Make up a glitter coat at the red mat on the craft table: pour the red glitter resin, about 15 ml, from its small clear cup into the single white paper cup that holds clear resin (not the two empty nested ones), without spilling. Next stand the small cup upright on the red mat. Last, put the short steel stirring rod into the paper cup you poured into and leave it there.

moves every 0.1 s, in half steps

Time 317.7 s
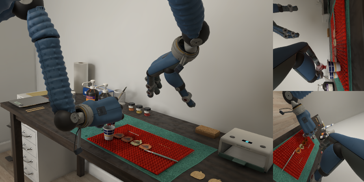C514 R537563492533586538424499565143t526483696i534667698m507637697r478648695e491440377 L474601527492538592408532478014t527454698i529399700m511428602r482431590e404485476

Ri493500499m503433431r503417426
Rm502473450r504458424
Rm501495481r502492457
R496496500498500499500m501498490
Rm500500493r500500496
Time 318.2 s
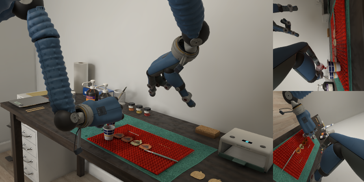C514 R537563492533586538424499565108t527482696i527663699m510570625r482565608e491440377 L474601527492538592408532478014t527454698i529399700m511428602r482431590e404485476

R496496500t500503501i500495501m500500495
R497498501t500511502i500487501
Rt500511501
R497500501t500512500i500494498
Rt500511500i500492499
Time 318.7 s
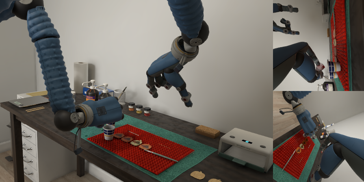C514 R537564492533587538424500566090t527494698i527649700m510570620r482565607e491440378 L474601527492538592408532478014t527454698i529399700m511428602r482431590e404485476

R497498501t500512500i500489500
Rt500513500i500487500
R497496501t500512500i500488500
Rt500511500i500488500
R496496500t500511500i500488500
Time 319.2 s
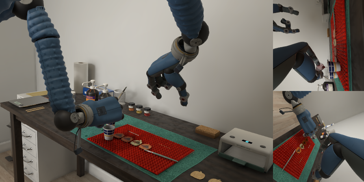C514 R537564493533587538424500565062t527513698i527632700m510570620r482565607e491440378 L474601527492538592408532478014t527454698i529399700m511428602r482431590e404485476

Rt500510500i500488500
Rt500510500i500488500
Rt500510500i500490500
Rt500510500i500495500
Rt500510500i500497500
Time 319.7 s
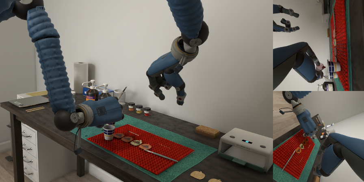C514 R537564493533587538424500566037t527529698i527614700m510570620r482565607e491440378 L474601527492538592408532478014t527454698i529399700m511428602r482431590e404485476

Rt500504499i501493499m500500499r500500499
Rt500501500i500499500m500501500r500499500
Rt500506499i500495499m500500499r500500499
Rt500500501i499502500m500500501r500500501
Rt500503500i500497500m501500500r500500499
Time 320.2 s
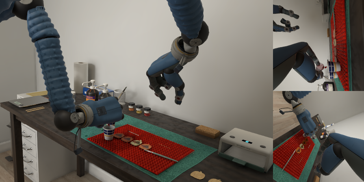C514 R537564493533587538424500566026t527538698i528610699m511570619r482565606e491440378 L474601527492538592408532478014t527454698i529399700m511428602r482431590e404485476

Rt499499501i499502501m500500501r500500501
hold
hold
hold
hold
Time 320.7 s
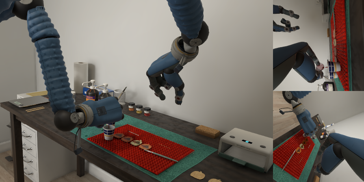C514 R537564493533587538424500566028t526537699i527612700m511570619r482565607e491440378 L474601527492538592408532478014t527454698i529399700m511428602r482431590e404485476

hold
hold
hold
hold
hold
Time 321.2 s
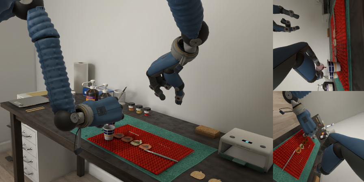C514 R537564493533587538424500566028t526537699i527612700m511570619r482565607e491440378 L474601527492538592408532478014t527454698i529399700m511428602r482431590e404485476

hold
hold
hold
hold
hold
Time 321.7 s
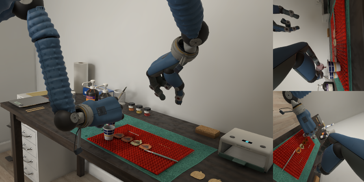C514 R537564493533587538424500566028t526537699i527612700m511570619r482565607e491440378 L474601527492538592408532478014t527454698i529399700m511428602r482431590e404485476

hold
hold
hold
hold
hold
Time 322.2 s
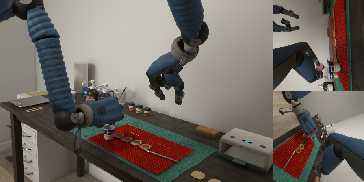C514 R537564493533587538424500566028t526537699i527612700m511570619r482565607e491440378 L474601527492538592408532478014t527454698i529399700m511428602r482431590e404485476

hold
hold
hold
hold
hold
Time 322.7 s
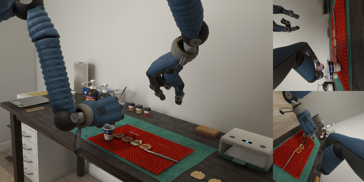C514 R537564493533587538424500566028t526537699i527612700m511570619r482565607e491440378 L474601527492538592408532478014t527454698i529399700m511428602r482431590e404485476

hold
hold
hold
hold
hold
